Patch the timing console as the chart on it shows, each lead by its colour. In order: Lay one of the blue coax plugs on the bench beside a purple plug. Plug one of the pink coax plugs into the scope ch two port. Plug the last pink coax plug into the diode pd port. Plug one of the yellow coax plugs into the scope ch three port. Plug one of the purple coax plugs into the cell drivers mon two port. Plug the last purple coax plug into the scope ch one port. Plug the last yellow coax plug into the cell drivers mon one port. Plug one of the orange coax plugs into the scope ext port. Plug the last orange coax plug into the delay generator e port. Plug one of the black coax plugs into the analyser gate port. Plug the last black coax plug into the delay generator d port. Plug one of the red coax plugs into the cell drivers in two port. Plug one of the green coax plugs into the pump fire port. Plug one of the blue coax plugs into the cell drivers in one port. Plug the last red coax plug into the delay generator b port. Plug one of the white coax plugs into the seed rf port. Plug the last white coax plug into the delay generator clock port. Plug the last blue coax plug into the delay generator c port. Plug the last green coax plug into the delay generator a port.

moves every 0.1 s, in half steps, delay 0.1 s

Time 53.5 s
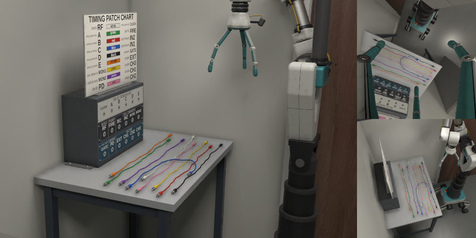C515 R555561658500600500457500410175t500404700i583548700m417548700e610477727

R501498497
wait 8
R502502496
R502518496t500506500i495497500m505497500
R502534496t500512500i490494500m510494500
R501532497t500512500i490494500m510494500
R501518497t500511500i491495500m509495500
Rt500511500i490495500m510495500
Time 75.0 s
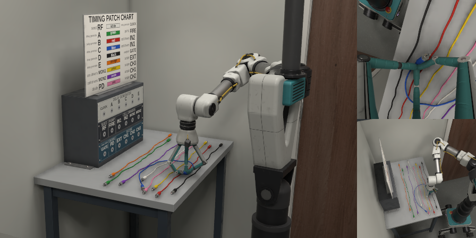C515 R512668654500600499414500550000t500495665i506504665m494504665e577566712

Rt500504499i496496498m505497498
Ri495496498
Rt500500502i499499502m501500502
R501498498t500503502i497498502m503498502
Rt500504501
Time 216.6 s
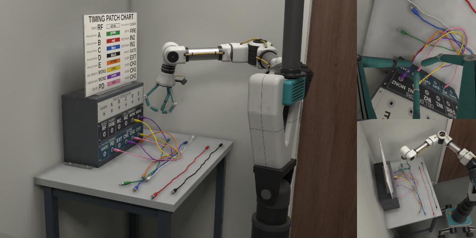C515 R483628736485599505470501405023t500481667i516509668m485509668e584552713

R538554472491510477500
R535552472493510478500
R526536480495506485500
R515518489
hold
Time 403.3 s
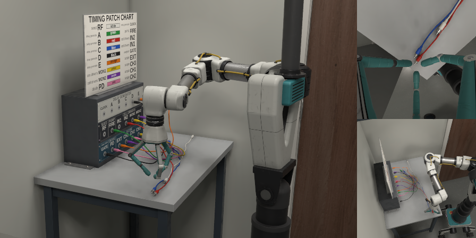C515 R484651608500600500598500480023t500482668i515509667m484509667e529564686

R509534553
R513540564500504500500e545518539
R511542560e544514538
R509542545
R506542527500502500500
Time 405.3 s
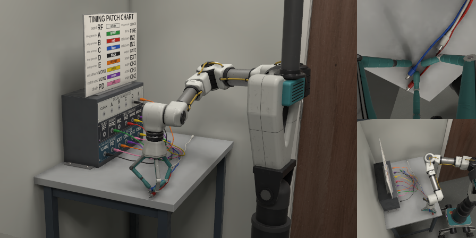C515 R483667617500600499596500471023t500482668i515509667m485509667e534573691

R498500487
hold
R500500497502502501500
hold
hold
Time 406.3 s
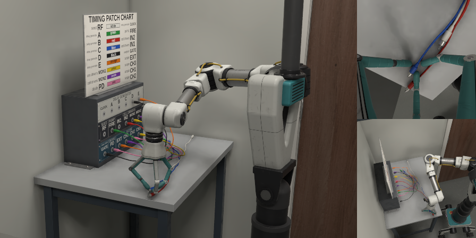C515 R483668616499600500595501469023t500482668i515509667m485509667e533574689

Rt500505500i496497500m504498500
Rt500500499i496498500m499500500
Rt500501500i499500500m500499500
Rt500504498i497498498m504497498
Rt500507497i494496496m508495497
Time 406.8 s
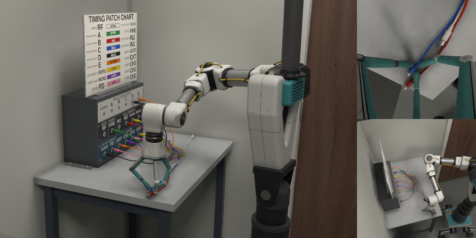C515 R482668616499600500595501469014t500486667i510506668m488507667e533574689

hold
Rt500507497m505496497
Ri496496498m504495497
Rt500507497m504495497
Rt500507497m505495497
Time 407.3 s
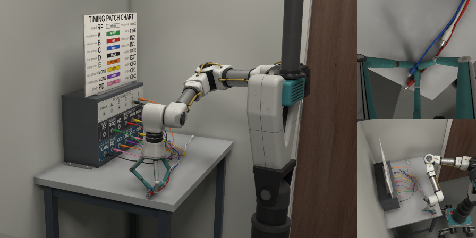C515 R483668616499600500595501469008t500488667i506506666m492507667e533574689

Ri496495497
Rt500508496m505494496
hold
Rm505494496
Rt500508496i496495496
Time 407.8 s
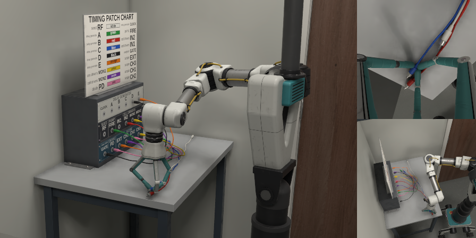C515 R483668616499600500595501469007t500488667i505506666m493507667e533574689

R501492498t500511494i492493494m508492493
R501478498500502500500t500512494i491492494m509491493
R497460500500506500500t500512494i492492494m509491493
R492442503499508502500t500512494i492491494m510490493
R481428513497512503500i492491493
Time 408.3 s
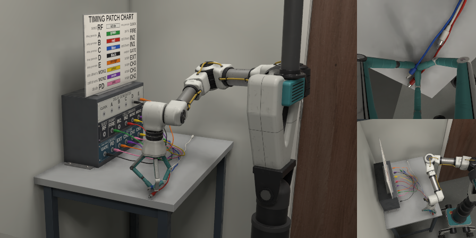C515 R483665616499600500595501468006t500489666i504506666m494507666e533572690

R469420526497514503500i491491493m510490492
R455416540497516503500
R445414551497516503500
R442414558499518504500e519450514
R444416565498522506500
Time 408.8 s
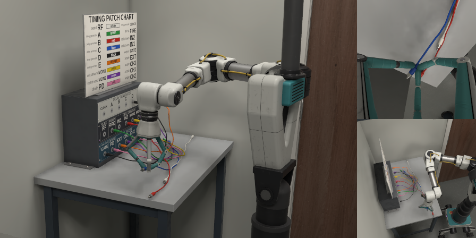C515 R475649622497600498591502459006t500489666i504506666m494508666e536564693

R445420572498528509500
R451434577498532509500
R455448588496538510500
R460468595497542513500
R466480603498548514500
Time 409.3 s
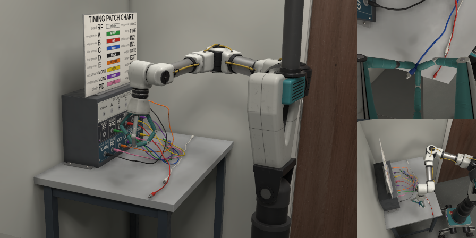C515 R464634637491600497581505441006t500489666i504506666m494508666e542557697

R476490604500550516500e556506536
R486494604500552516500e558504534
R497496604501554517500e566504537
R506494603503554518500
R514496603504554517500
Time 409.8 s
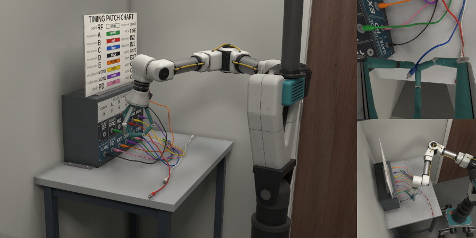C515 R458632660480598501554512416006t500489666i504506666m494508666e553557704

R514498603504554517500
R513496604505554515500
R507498607508552515500
R502498608509552514500
R494506601508546512500e520508507
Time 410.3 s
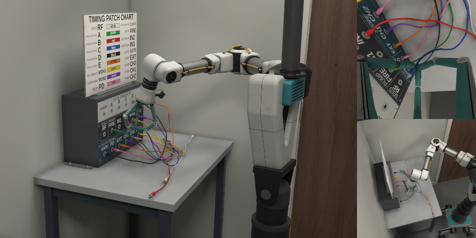C515 R460631684471595513516518403006t500489666i504506666m494508666e565560709

R485516588506538511500
R475528566506526508500
R468542543
R465546525503506503500
R466544515
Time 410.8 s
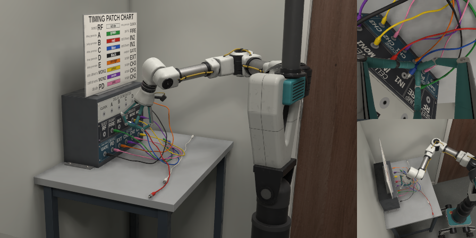C515 R456635702470592525489523403006t500489666i504506666m494508666e566562709

R475532507
hold
R496504499
hold
hold
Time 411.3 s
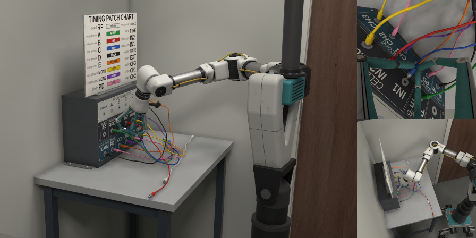C515 R451642705469592526488523403006t500489666i504506666m494508666e562566708

hold
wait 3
R497496497i493491493m508490493
R493498496500502497500t500510495i494492494m507491494
R487498494
R487498494i495493495m506491495
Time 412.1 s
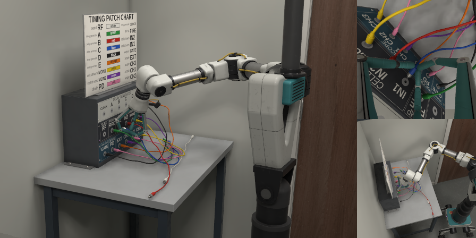C515 R451642705470592526488523403006t500489666i504506666m494507666e562566708

R487496494t500509496m506492495
R490492499
R492490501
R493488499i496493495m505492495
R496486499500500503500
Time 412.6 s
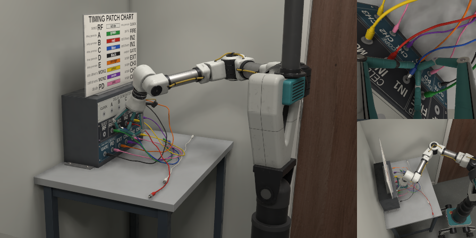C515 R448642705471592526488523403006t500489666i504506666m495508666e559566707

R497482500
R498478499500502506500
R498476496
R498478493502498504500
R495480490503496503500
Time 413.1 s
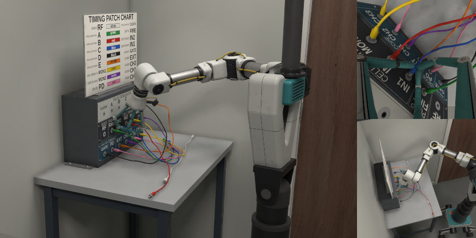C515 R448639705468591526487523404006t500489666i505506666m495508666e560565707

R495484488504490501500
R493488486507488501500
R492492488507490504500
R494496489506492505500
R494496492
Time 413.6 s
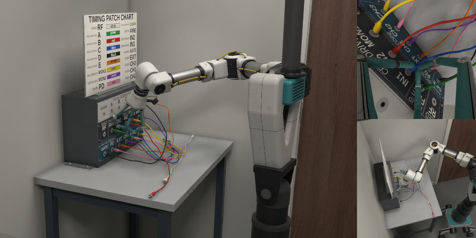C515 R447637703465590528492527404006t500489667i505506666m495508666e561565707

hold
R495496493502498501500
hold
hold
hold
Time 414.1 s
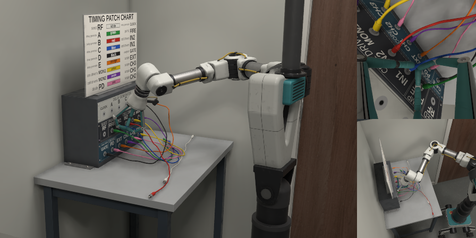C515 R447637703463589528493528404006t500489667i505506666m495508666e561565708

R494496495t500515491i489490491m512489490
R491498495t500522485i481485484m520484483
R488498495t500523484i479484482m522483481
R486496495
R483496496
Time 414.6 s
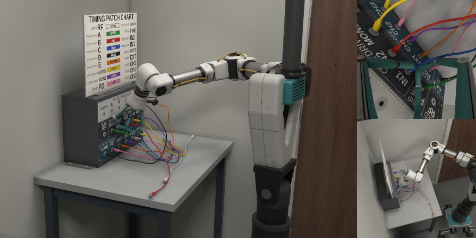C515 R447638703463589528493528404006t500490665i504507665m495508666e561565707

R481496497
R479496497
R479496497
hold
hold
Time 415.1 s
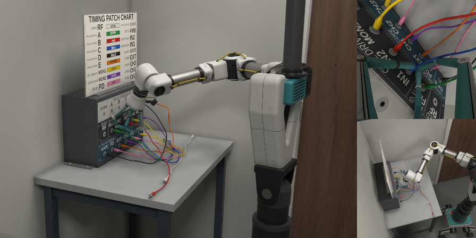C515 R446638704463589528493528404006t500490665i505507665m495509666e560566707

hold
R486496495t500520488i481484485m519484484
R490496494t500509495i492491493m508491492
R491496492t500497501i506499500m495498500e502492501
R495494490t500492503i511502502m489502502
R504494490500500500500t500492503i512502503m487502502
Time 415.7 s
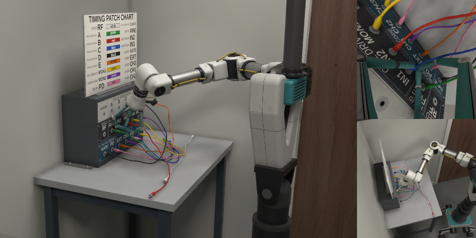C515 R445638703463588528493528404007t500489665i506507665m496508665e560566707

R512490489499502502500t500494503i510502503m484503504
R517482486497506503500t500498501i503501501m485501504
R523472483495510503500t500501500i499500500m488500503
R533456478487516499500m492499502
R541444472481520494500t500501499m497499500
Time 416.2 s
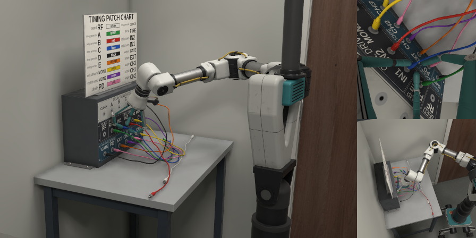C515 R447636701462588528491526404028t500481668i517509668m480510668e562564708

R548442457478516489500m505499499
R550452437476504485500m507500499
R550480409480484483500
R548502388486466483500e504492501
R543524368490452484500e488496495
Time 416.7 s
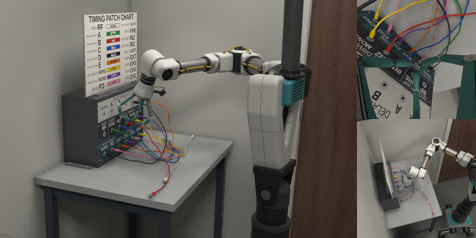C515 R457627691470594517486513402024t500482668i516509668m484509668e565559709

R537532360493446483500
R534538354496442483500
R532540353496440483500
R535540353499440483500
R538538353499440483500
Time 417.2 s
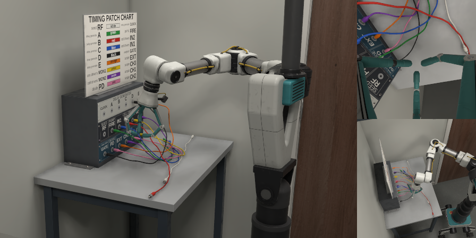C515 R465634661477597502525508403024t500482668i516509668m484509668e560560707

R540538354500440484500
R541538353502440486500e428510458
R540538354505440486500e422508453
R540538357505440486500e417508443
R536536364506442487500
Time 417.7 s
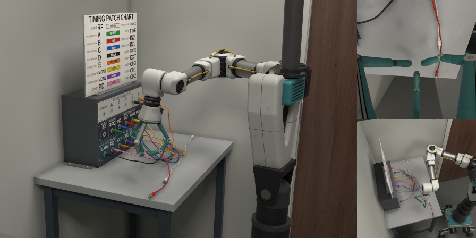C515 R474642631489599496564504423024t500482668i516509668m484509668e545562699

R534534373506446487500
R533532380506450490500
R529528393506456490500
R520518425505470494500
hold
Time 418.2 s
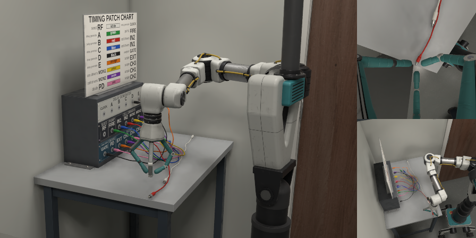C515 R482650604499600499589500454024t500482668i516509668m484509668e527565684

hold
hold
hold
hold
R505524507
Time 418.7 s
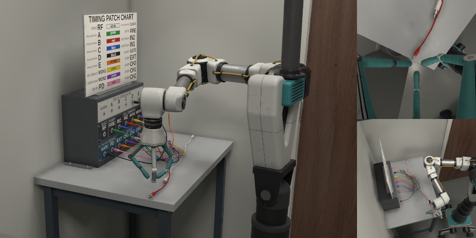C515 R483651600501600500592499460024t500482668i516509668m484509668e524565681

R508548518499502502500
R512566526
R509564526
R507556517
R503546508
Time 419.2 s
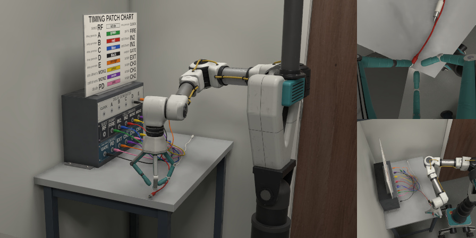C515 R484660604500600499591499459024t500482668i516509668m484509668e527571684

R502534501
R501524498
R500514497
hold
R500500497
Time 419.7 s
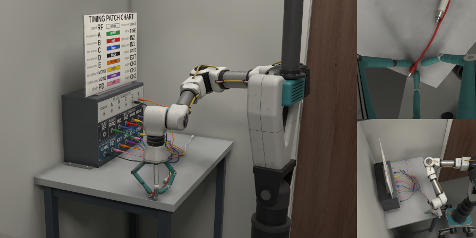C515 R485668605500600499591500459024t500482668i516509668m484509668e528576684

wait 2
Rt500505501i495498500m505497500
hold
Rt500505500i495497500m505497500
Rt500500499i496497500m500500499
Ri495497499
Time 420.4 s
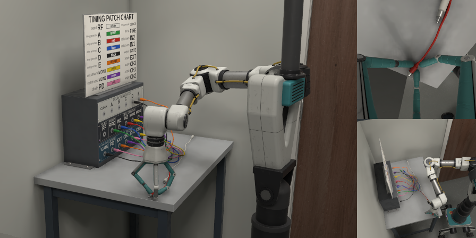C515 R485668605500600499591500459014t500486668i511507668m488507668e528576684

Rt500503499i498498498m503498498
Rt500507497i496497496m507495496
Rt500509496i493495495m510493495
Rt500509495i493495495m509494495
hold
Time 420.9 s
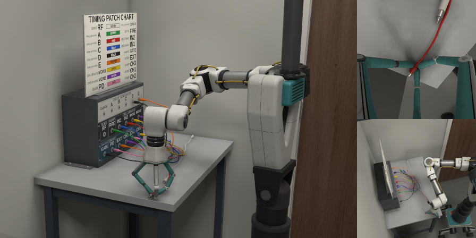C515 R485668605500600499591500459008t500487667i506505665m492507666e528576684

hold
hold
R500484497502502501500t500513493i490492494m510490493
R501468498500504503500t500518489i485489489m516487488
R499446504499510504500t500518488i485489488e509466514
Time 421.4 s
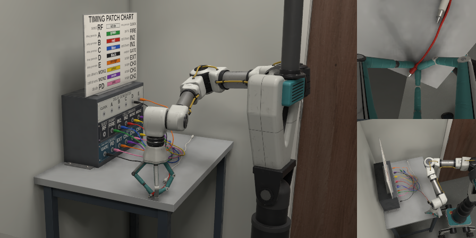C515 R485668605500600500591500459006t500488666i505505665m495507665e528576684

R496432517496516505500t500518489i484488488m516486487
R490420542496522507500
R486414562496528507500
R482410582496534510500
R477410594496536510500
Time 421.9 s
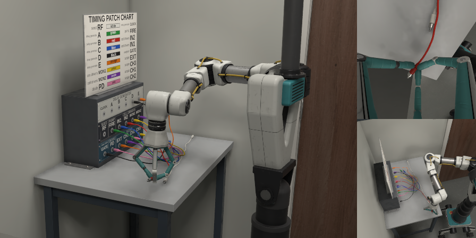C515 R483654611495600498586503448005t500489665i505505665m496507665e533568690

R474410600497538513500
R474414602497538513500
R475420605498540514500
R474428610499540513500e574470540
R472438614501542514500e570476535
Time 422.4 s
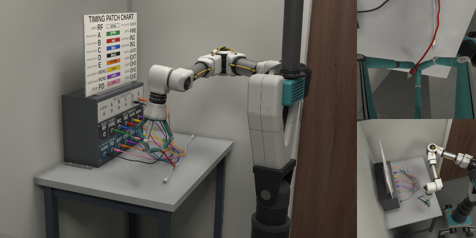C515 R477636632486599497568508427005t500489665i505505665m496507665e549559702

R470446617501544514500e570478532
R470452620502544515500
R469454621502544515500
R471456621505544515500
R470454623505544515500
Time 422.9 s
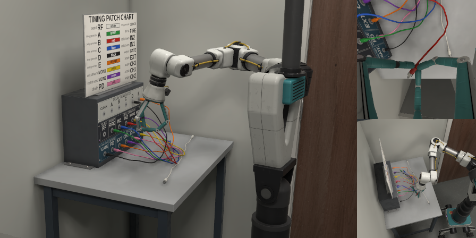C515 R470625658476597504541514410005t500489665i505505665m496507665e563555708

R471454621508544515500
R473454620508544515500
R471458615509542514500
R468462613508540512500
R464476599509534511500e500494500
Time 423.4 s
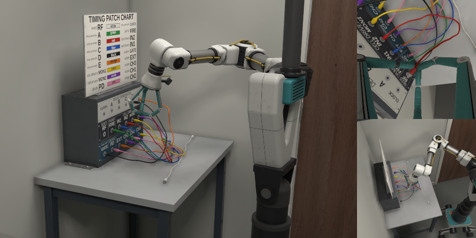C515 R464615684469594517509520402005t500489665i505505665m496507665e570554710

R462494581506528508500
R460520555506518505500
R460534537
R463544521
R468538512
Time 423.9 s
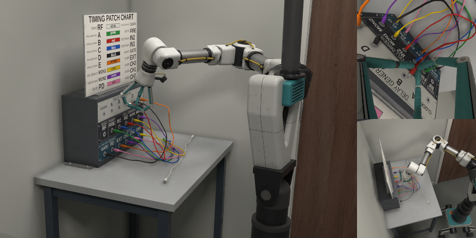C515 R456616702468591526489524403005t500489665i505505665m496507665e567554709

R479526506
hold
R497502497
hold
hold
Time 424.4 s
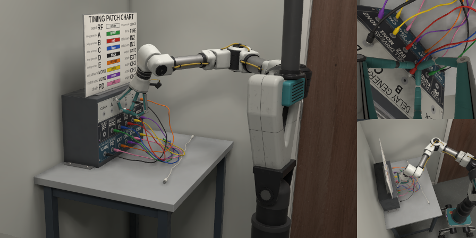C515 R451621704468591527489524404005t500489665i505505665m496507665e563557708

hold
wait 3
R497498497
R491498498t500515492i487490491m513488490
R486498498499502502500t500513493i489491492m511489492
R486498498t500512495i491492494m509490494
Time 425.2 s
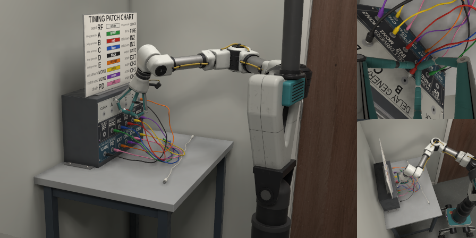C515 R450621704468591527489524404005t500489665i505505665m496507665e563557708

R487496499t500511495i492493494m508491494
R489494498t500510495i493493495m507491494
R491490498t500510495i494494495m506492495
R493490499
R497486500502500501500t500509496i494494496m505492496
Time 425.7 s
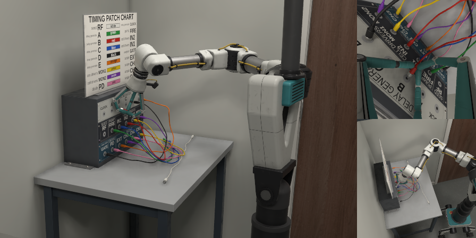C515 R448621705468591526488524404005t500488666i505505665m496507666e561557707

R500484500
R500480500502498504500i494494496
R500480497503498505500
R498480493i494495496
R495482488505496504500
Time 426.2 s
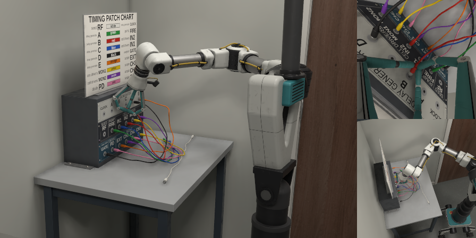C515 R448619705465590527488524404006t500488667i506505666m496507666e562557708

R493486483506492502500m504492495
R493490483507486504500
R492492488509488508500
R492494491509490511500
R492496491506494511500
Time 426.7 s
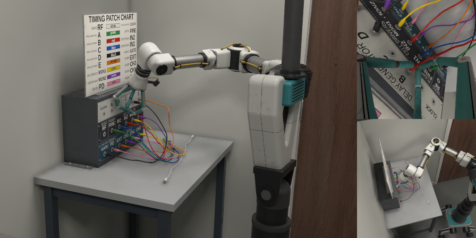C515 R447617703461588529493528404006t500488667i506506666m496507666e563557708

hold
hold
hold
hold
R492494493t500515491i488490491m511489490
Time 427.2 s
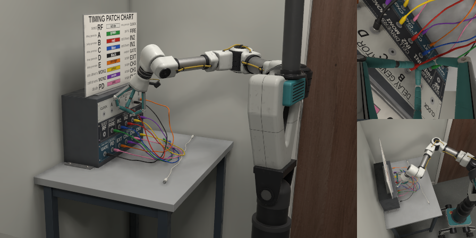C515 R447617703457585530494530405006t500488667i506506666m496507666e565558709

R490492494t500522485i480485484m519484483
R487490494t500524484i478484482m521483481
R484490494t500523485e493490496
R481492494
R480492496
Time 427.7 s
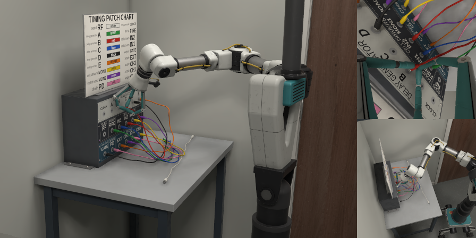C515 R446617703457585530493530405006t500489665i506507666m498508666e564558709

R477492496
R474494496
R477494496
R481492494
hold
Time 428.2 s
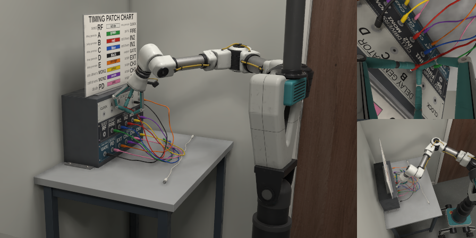C515 R445616704457585530493530405006t500490664i507507666m498508666e562557708

hold
R485492493t500521487m519484482
R489492491501496498500t500515492i483487488m513488488
R492492491t500503499i497495497m499496497
R496492489t500494503i508501501m489502501
R502492489500500497500t500492503i510502501m487503501
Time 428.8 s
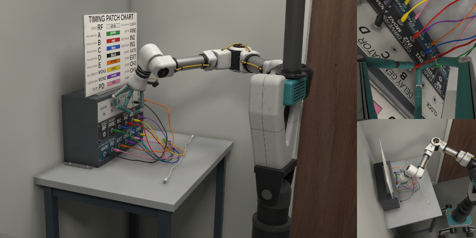C515 R445616703457585530494530405007t500488665i507507666m497508666e563557708

R511492488498502499500t500493503i510502502m489502502
R520482486496508499500t500495501m489501502
R526472483491514498500t500499500i501500500m491499502
R535454478482520493500t500501499i499500500
R543446472476522487500m501500500
